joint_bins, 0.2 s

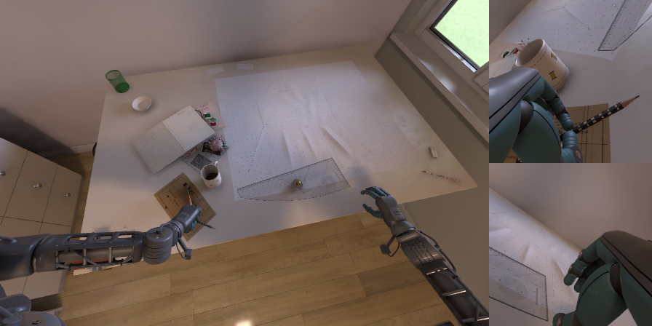R joints -19 65 -13 98 15 8 41, 498 -413 856, 49 18 -85, 80 29 52, 36, tips 15 21 124, 21 73 125, 4 72 125, -12 73 122. L joints 14 72 -75 136 -9 -60 84, 288 221 818, 0 1 -100, -99 11 1, 0, tips 18 -36 106, 19 -54 108, 6 -45 65, -10 -42 58. Torso joints 494. Base. Head 12 64. Camera 221 13 1557, 43 9 -90, 21 -98 0

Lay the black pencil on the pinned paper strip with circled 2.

129 128 127 128 128 128 128 97 128 128 128 128 128 128 128 128 128 128 128 128 150 106 127 117 153 126 98 1 128 128 128 128 128 128 128 128 128 128 128 128 129 128 128 128 128 128
